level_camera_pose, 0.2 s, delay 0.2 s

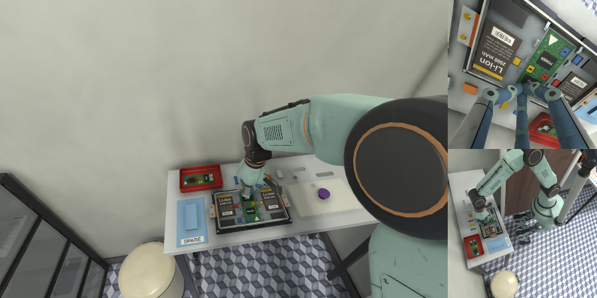R 83 561 399, -2 100 4, -99 -1 -15, 1, tips 0 -8 146, 8 4 146, -8 4 146. Base. Camera 1390, 0 68 73, 100 0 0
R521640350498600504401499485001t500500500i500500500m500500500 B500500500

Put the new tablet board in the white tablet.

R521641350498600504401499485016t500492501i506504501m495504500
